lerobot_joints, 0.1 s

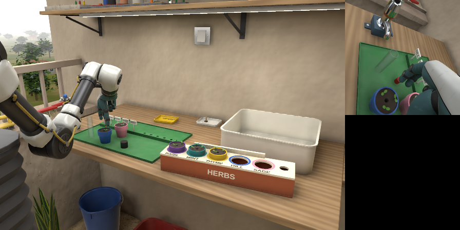R joints 31 -3 99 21 -100 -33, 543 -143 108, 0 -1 -100, 73 68 0, 69, tips 15 5 125, 24 89 126, 7 89 126, -10 40 66, -21 39 60. Torso joints 402. Base. Camera -394 -735 479, 90 29 -31, 30 -95 -1
{"j1.pos": 31.2, "j2.pos": -2.8, "j3.pos": 98.9, "j4.pos": 21.4, "j5.pos": -99.8, "j6.pos": -32.8, "grip.pos": 72, "thumb_x.pos": 15.3, "thumb_y.pos": 5.0, "thumb_z.pos": 124.7, "index_x.pos": 24.2, "index_y.pos": 89.0, "index_z.pos": 125.8, "middle_x.pos": 6.7, "middle_y.pos": 88.6, "middle_z.pos": 125.6, "ring_x.pos": -9.8, "ring_y.pos": 40.3, "ring_z.pos": 66.2, "little_x.pos": -21.3, "little_y.pos": 38.6, "little_z.pos": 59.9, "t1.pos": 401.9, "forward.pos": 0.0, "left.pos": 0.0, "turn_left.pos": 0.0}

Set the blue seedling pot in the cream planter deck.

{"j1.pos": 30.5, "j2.pos": -3.6, "j3.pos": 96.6, "j4.pos": 21.9, "j5.pos": -97.5, "j6.pos": -35.6, "grip.pos": 72, "thumb_x.pos": 15.4, "thumb_y.pos": 4.7, "thumb_z.pos": 124.7, "index_x.pos": 24.1, "index_y.pos": 89.2, "index_z.pos": 125.8, "middle_x.pos": 6.7, "middle_y.pos": 88.8, "middle_z.pos": 125.6, "ring_x.pos": -9.9, "ring_y.pos": 40.5, "ring_z.pos": 65.6, "little_x.pos": -20.9, "little_y.pos": 39.1, "little_z.pos": 59.5, "t1.pos": 401.9, "forward.pos": -0.2, "left.pos": 0.0, "turn_left.pos": 0.0}
